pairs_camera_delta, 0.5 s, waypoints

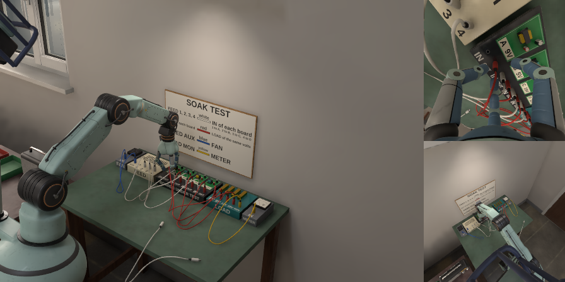R -199 126 2059, -3 89 45, 100 7 -7, 38, tips 0 -21 147, 36 21 148, -16 10 146. Base. Camera 1131, 3 -89 -45

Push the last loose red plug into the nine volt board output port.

position x=+9 y=-29 z=-2 grip=+9 thumb thumb_x=+0 thumb_y=+0 thumb_z=+0 index index_x=+11 index_y=+6 index_z=-1 middle middle_x=+0 middle_y=+0 middle_z=+0 | base forward=+0 left=+0 turn_left=+0.0
